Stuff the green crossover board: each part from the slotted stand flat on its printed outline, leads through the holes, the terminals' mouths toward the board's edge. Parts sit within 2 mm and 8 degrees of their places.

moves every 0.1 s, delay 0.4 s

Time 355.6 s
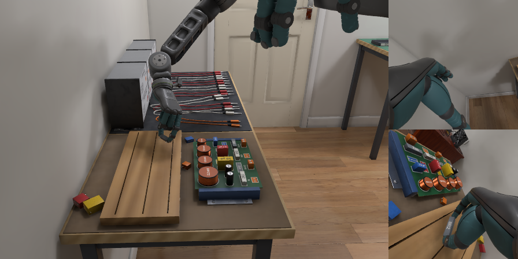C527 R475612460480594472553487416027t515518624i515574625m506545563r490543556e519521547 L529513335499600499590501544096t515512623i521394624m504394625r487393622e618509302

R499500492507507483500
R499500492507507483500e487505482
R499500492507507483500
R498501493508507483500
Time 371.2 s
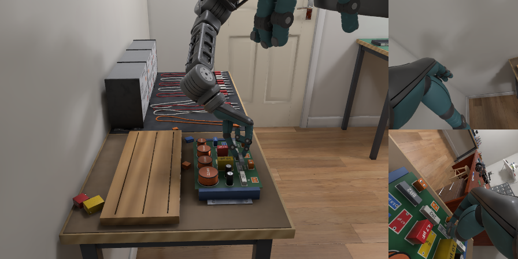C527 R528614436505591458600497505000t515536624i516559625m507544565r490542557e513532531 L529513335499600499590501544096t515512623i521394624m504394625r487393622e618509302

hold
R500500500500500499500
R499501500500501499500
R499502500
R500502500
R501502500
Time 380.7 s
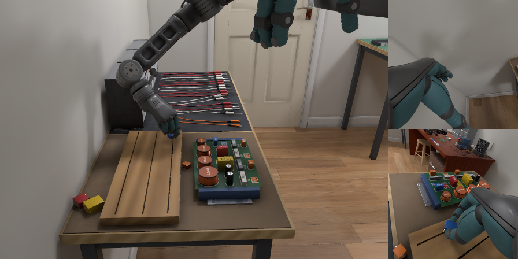C527 R477615467518597518575499434006t515532624i516562625m507544563r490542556e504526524 L529513335499600499590501544096t515512623i521394624m504394625r487393622e618509302

R498509499e497501490
R499507500t501506498i501494498m500501500
Rt500499500i500499500m500500499
Rt500498500i500502500m500499500
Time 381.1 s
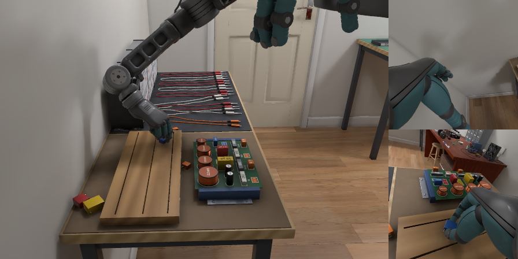C527 R472617463516597520582499443006t515532624i516562625m507544563r490542556e501529514 L529513335499600499590501544096t515512623i521394624m504394625r487393622e618509302

Rt500496500i500504500m500499500
Ri500504500
Rt500497500i500503500m500500501r500500501
Rt500498500i500503500m500500506r500499505
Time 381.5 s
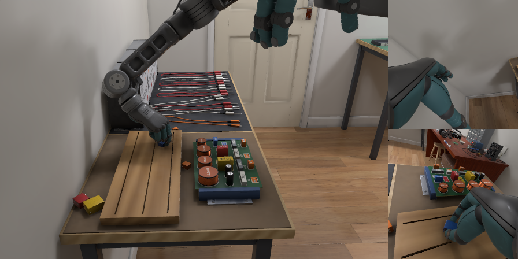C527 R472619463516597520582499443009t515530624i516563625m507544562r490542556e501529512 L529513335499600500590501544096t515512623i521394624m504394625r487393622e618509302

Rr500498506
Rt500499500m500500506r500498506
Rm499500506r500499505
Rr500500504
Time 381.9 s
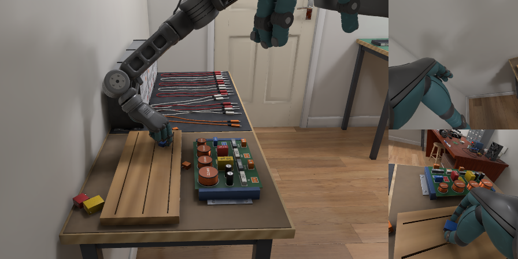C527 R472619463516597520582499443014t515526624i516567625m507543565r490542557e501529513 L529513335499600500590501544096t515512623i521394624m504394625r487393622e618509302

Rm500500502
Ri499500500m500501502
R500499500t500495500i499504500
R501492500499502502500
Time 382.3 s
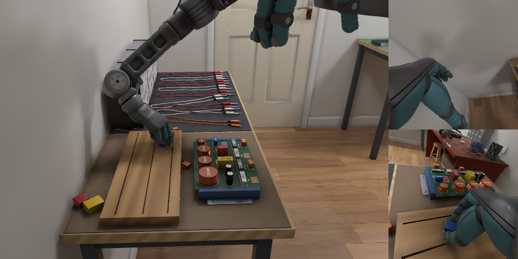C527 R472619463516597520582499443015t515526624i516569625m506543573r490540565e501529513 L529513335499600500590501544096t515512623i521394624m504394625r487393622e618509302

R501486500498505504500
R501488502496509506500
R502494501495512508500
R503498501493515510500
R503499501493516510500
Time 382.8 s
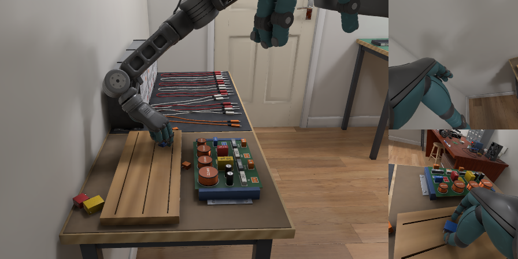C527 R472617463514597519581500441022t515522624i515572625m506544574r490540566e501527517 L529513335499600499590501544096t515512623i521394624m504394625r487393622e618509302

R502500502493516510500
R502500500493516511500
R502500500492516511500
R503500501493516511500
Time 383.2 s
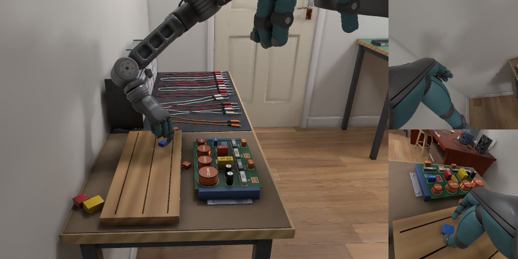C527 R473615463505599510569504428022t515521624i515573625m506544574r490540566e506524530 L529513335499600500590501544096t515512623i521394624m504394625r487393622e618509301

R503500501493516511500
R503500500494516512500
R503500501495516512500
R502500500496515512500
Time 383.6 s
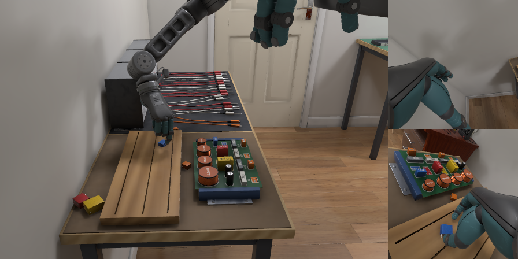C527 R473615463492600501551504414023t515521624i515573625m506544574r490540566e512520541 L529513335499600500590501544096t515512623i521394624m504394625r487393622e618509301

R502500500497514511500
R502500499498512510500
R503500498498511509500
R503500498499510508500
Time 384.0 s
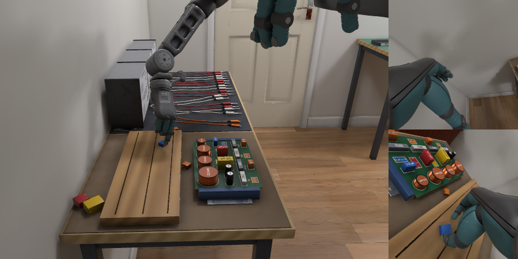C527 R473614463476597497529504404023t515521624i515573625m506544574r490540566e517515548 L529513335499600500590501544096t515512623i521394624m504394625r487393622e618509301

R503500498499510508500e520516507
R502501498500511508500
R502501498500513510500
R501500496501514512500e542537501
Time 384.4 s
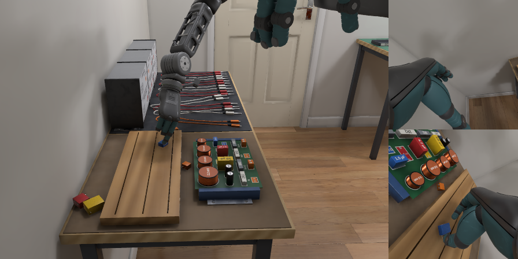C527 R474614463463593499512504401023t515521624i515573625m506544574r490540566e520514551 L529513335499600500590501544096t515512623i521394624m504394625r487393622e618509302

R502501497502515513500
R502501498502516514500
R501501498503517514500
R501501497503517513500
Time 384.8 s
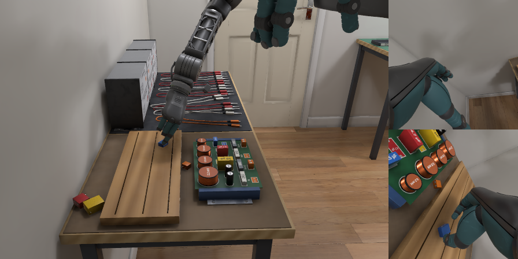C527 R474614462452588505495504400023t515521624i515573625m506544574r490540566e532525553 L529513335499600500590501544096t515512623i521394624m504394625r487393622e618509301

R502501496503516513500
R502500496503515513500
R501500496503514513500
R500501496503513511500
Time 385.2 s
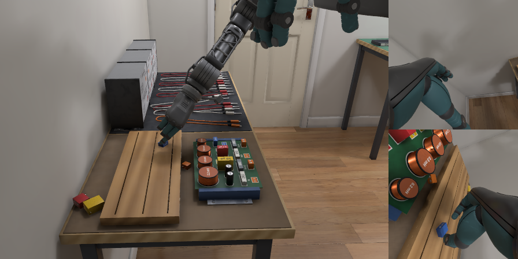C527 R474614463441578520472504404023t515521624i515573625m506544574r490540566e553542547 L529513335499600500590501544096t515512623i521394624m504394625r487393622e618509302

R500503497502510508500
R500505499501507506500
hold
R500502500
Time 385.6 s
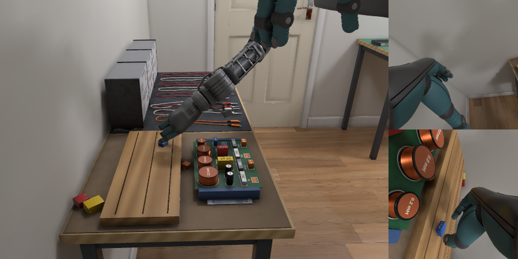C527 R474614462434566536452500412023t515521624i515573625m506544574r490540566e569554534 L529513335499600499590501544096t515512623i521394624m504394625r487393622e618509302

hold
hold
hold
R499504503501500501500
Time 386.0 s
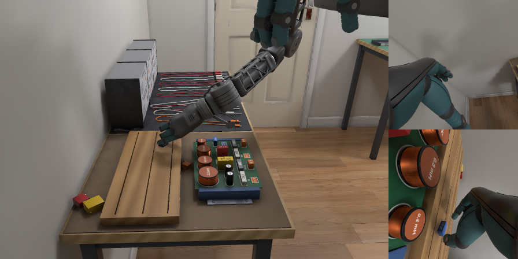C527 R475615462434561543445498417023t515521624i515573625m506544574r490540566e574557529 L529513335499600499590501544096t515512623i521394624m504394625r487393622e618509302

R498508505502500501500
R499511505
R500510502
R500506500
hold
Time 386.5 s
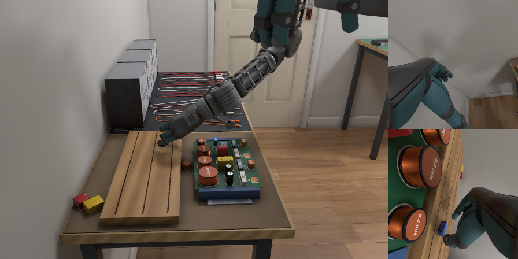C527 R474616463433560543445498417023t515521624i515573625m506544574r490540566e574557529 L529513335499600500590501544096t515512623i521394624m504394625r487393622e618509302

hold
Rt500504500i500496500
hold
Ri500496500
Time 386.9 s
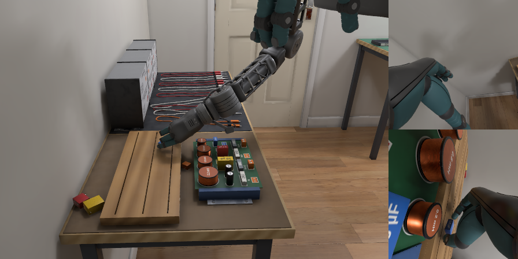C527 R474619464433560544445499417023t515521624i515573625m506544574r490540566e574557528 L529513335499600500590501544096t515512623i521394624m504394625r487393622e618509302

Rt500503500i500495500
hold
Rt500503500i500496500
hold
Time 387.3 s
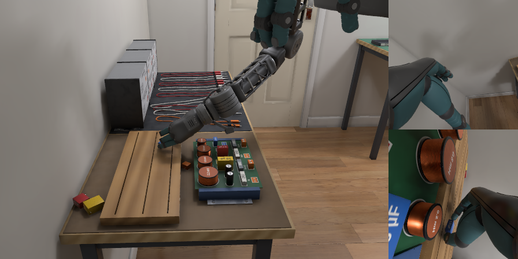C527 R474619464433560544445499417017t515524624i515569625m506544574r490540566e574557528 L529513335499600500590501544096t515512623i521394624m504394625r487393622e618509302

Rt500500501
Rt500503500i501495499m500500499
Rt500509498i501490497m500500497r500500497
Rt501514496i502486496
R500495500i502488496m500500497r500500497
